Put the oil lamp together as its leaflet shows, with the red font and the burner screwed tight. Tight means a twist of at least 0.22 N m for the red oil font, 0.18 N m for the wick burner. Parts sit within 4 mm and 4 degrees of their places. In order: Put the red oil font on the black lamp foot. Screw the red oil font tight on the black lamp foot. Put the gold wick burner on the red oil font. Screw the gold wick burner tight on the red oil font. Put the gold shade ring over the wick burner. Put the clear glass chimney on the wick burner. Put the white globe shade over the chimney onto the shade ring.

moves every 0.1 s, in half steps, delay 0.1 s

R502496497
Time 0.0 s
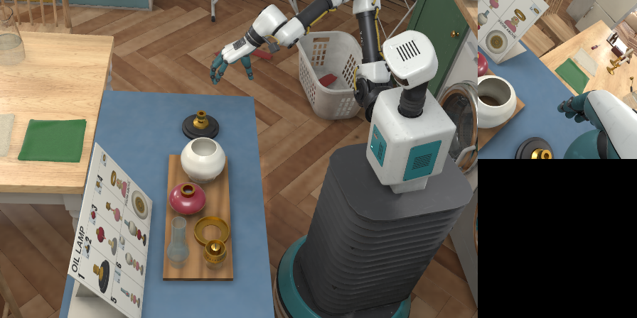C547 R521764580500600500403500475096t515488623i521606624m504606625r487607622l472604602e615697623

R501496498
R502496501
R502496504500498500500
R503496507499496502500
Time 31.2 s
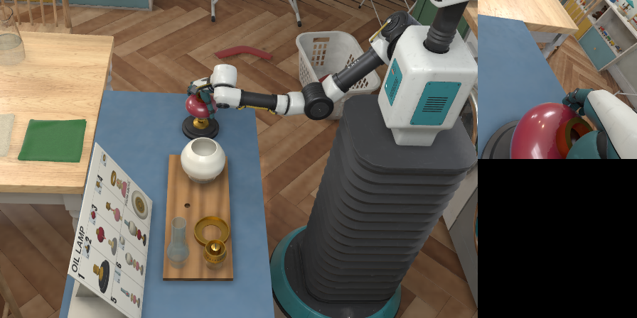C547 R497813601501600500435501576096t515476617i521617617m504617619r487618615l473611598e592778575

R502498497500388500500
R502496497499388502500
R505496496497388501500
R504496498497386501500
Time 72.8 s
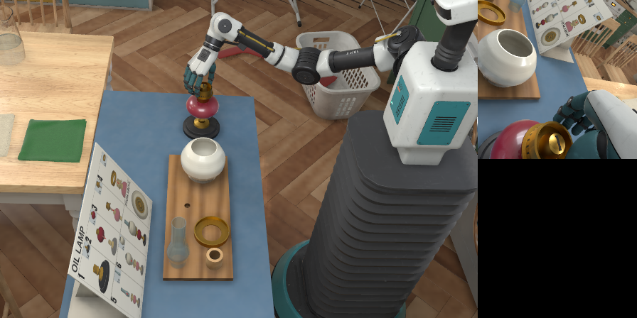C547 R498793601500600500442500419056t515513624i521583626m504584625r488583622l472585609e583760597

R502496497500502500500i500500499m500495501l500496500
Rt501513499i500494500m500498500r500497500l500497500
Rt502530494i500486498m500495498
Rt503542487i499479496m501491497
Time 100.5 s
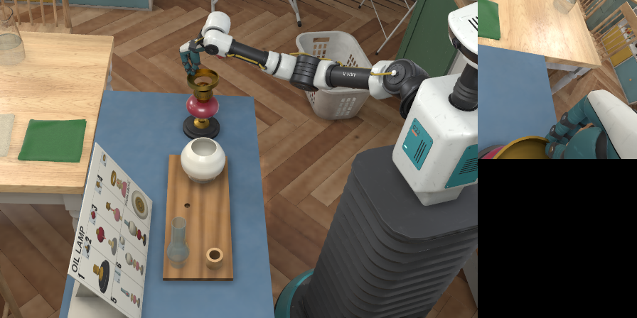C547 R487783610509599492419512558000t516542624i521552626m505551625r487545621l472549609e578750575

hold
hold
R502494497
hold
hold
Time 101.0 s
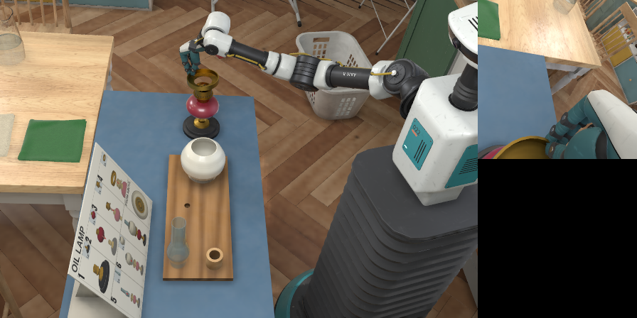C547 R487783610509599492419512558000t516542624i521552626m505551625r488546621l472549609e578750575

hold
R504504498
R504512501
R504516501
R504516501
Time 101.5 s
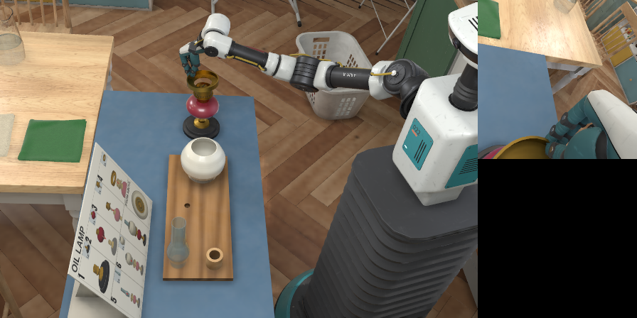C547 R487785610509599492419512558000t516542624i521552626m505552625r488546621l472549609e578751574

R504516501
R506514499
R508506496m500490495r500499500
R510500492499500502500
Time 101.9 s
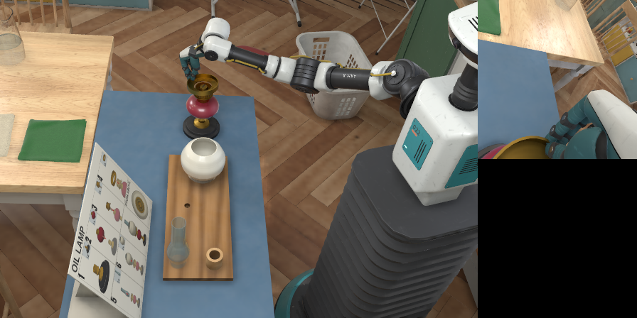C547 R487790610509599492419512558000t516542624i521552626m505552625r488546621l472549609e579752574

R509496494
R508498496502500504500i497474486r501497499
R506502499506500509500
R506502499508500510500
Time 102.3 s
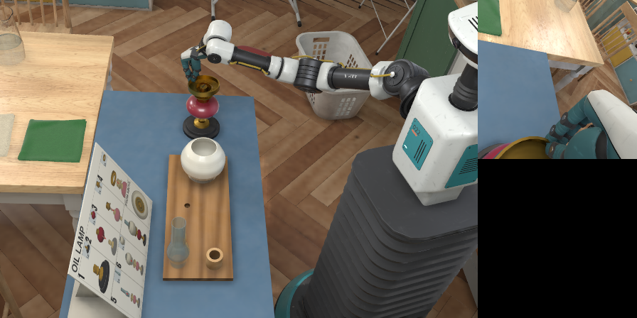C547 R488790609505600493419508558000t516542624i521552626m505552625r488546622l472549609e583754577

R504500498504500508500
hold
hold
hold
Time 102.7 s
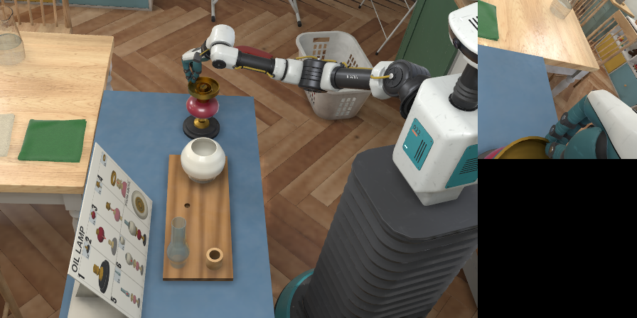C547 R488791609502600496419504558000t516542624i521552626m505552625r488546622l472549609e585755578

R504504498504500501500
R503514495509500501500
R504516493508500503500
R502508497t504529486i498480491m500492496r500498499
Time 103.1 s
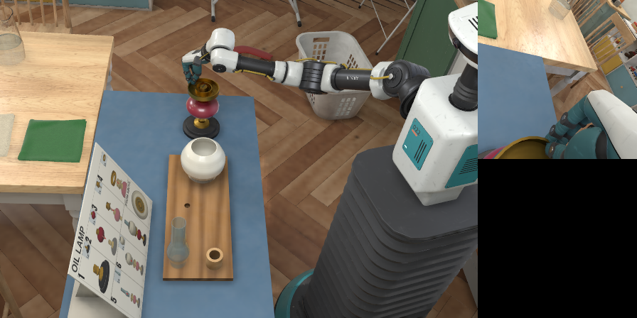C547 R488793609501600499419502558000t516542624i521552626m505552625r488546622l472549609e586756578

R503500499t501510497i499493498m500497499r500499500
Rt500499500i500501500m500501500r500501500l500501500
Rt500497500i501505501m500503500r500504500l500504500
R504498498t500496499i501507500m500505499r500505500l500505500
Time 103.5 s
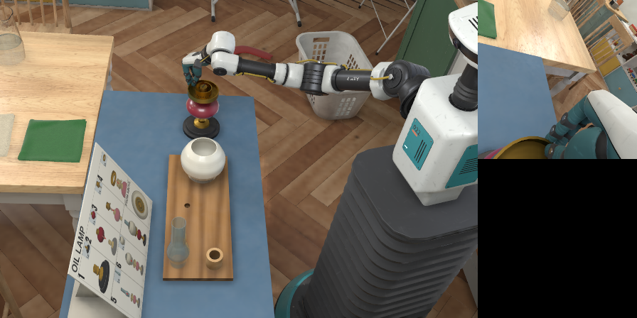C547 R488794609500600500419500558000t515539625i521553626m505553626r488546622l472550609e586757577

Rt500491499i500512500m500511500r500512500l500514501
Rt500493500i500507499m500507500r500509499l500511500
Ri499502499m499504500r500508500l500507499
R504492498t499493502m499500500r500506500l500502499
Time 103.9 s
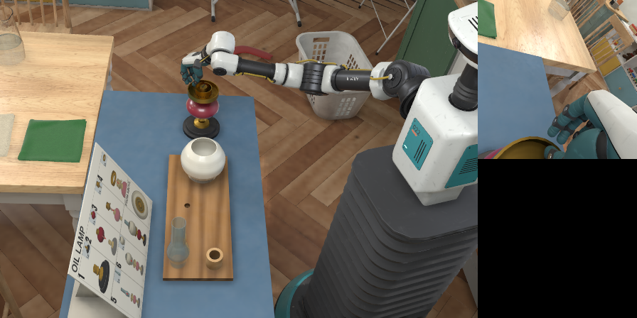C547 R487795609501600500419500558011t516536623i521563626m505562625r488557621l472562610e586757577

R504474498t499493502
R501454498t499492502i500499500
R500442500
R499442497t500495500i500506500m500506500r500506500l501507500
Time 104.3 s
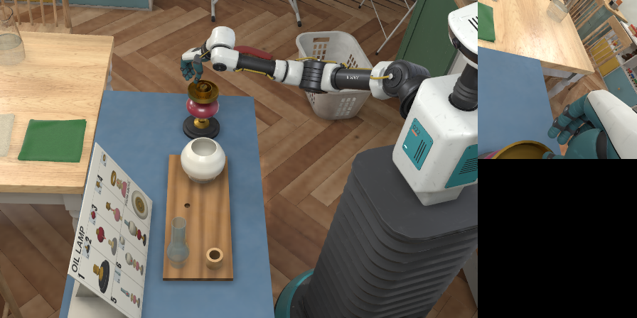C547 R487787609501600500419500558018t514529625i521561626m504562625r488562621l472563609e585755578

R500444471501492498500t500485499i500518500m500518500r500518500l500515501
R501448438501484498500t501484499i500519500m500518500l500514501
R503458406500476500500r500512500l501511500
R504468384500470500500t500495500m500505500r500505500l500507499
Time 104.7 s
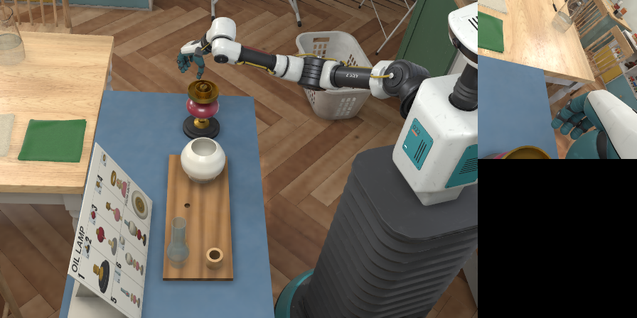C547 R487778601501600501414500552049t515515624i521579626m504579625r488579621l472578610e584753579

R505476375500468500500l500505499
R503480374497468501500
R501486373498466499500
R503488371500466500500
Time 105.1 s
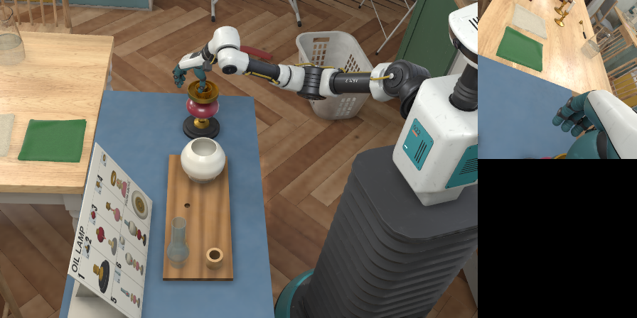C547 R487774576500600501405500531054t515512624i521581626m504581625r488582622l472584609e584759574

R504490370500466500500
R504490372500468500500
R504492372498468499500
R504494372498466499500
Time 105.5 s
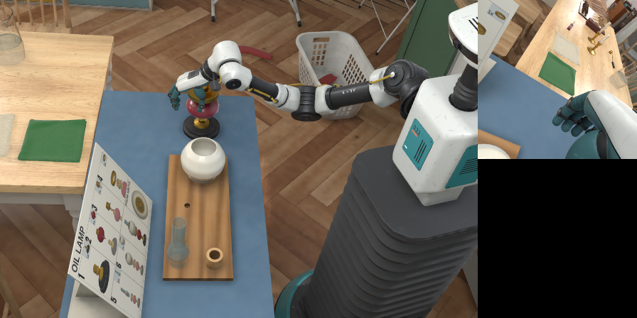C547 R487773546500600501400500505054t515512624i521581626m504581625r488582622l472584609e577768553

R503496374500466500500
R503496374499468502500
R504496372499468502500
R504498372500468500500
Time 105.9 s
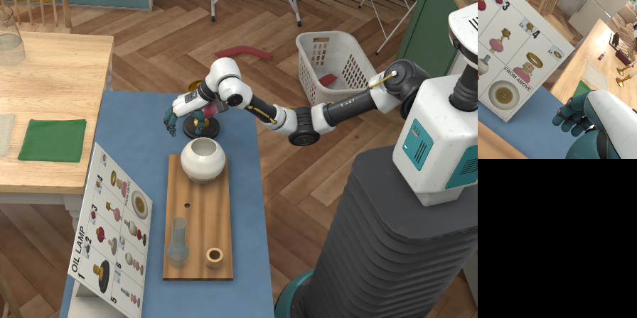C547 R487773523500600501401500484054t515512624i521581626m504581625r488582622l472584609e575771537

R504498372500466500500
R504500372500466500500
R505502375500468500500
R503502374500468500500
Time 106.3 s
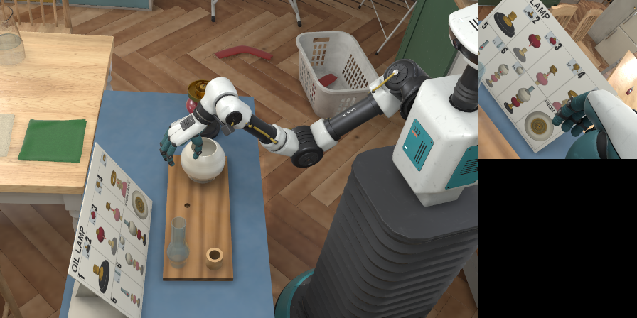C547 R487773496500600501408500460054t515512624i521581626m504581625r488582622l472584609e573770515

R504504372499466502500
R504506377497468501500
R505510385498470499500
R504510399500474500500
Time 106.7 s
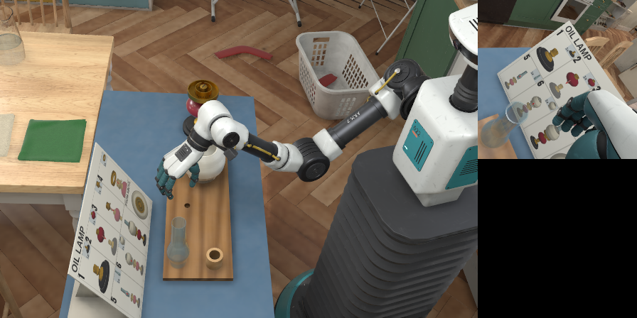C547 R487775468500600501422501438054t515512624i521581626m504581625r488582622l472584609e574764495

R504514423499480502500
R504514447499488502500
R504508473499494502500
hold
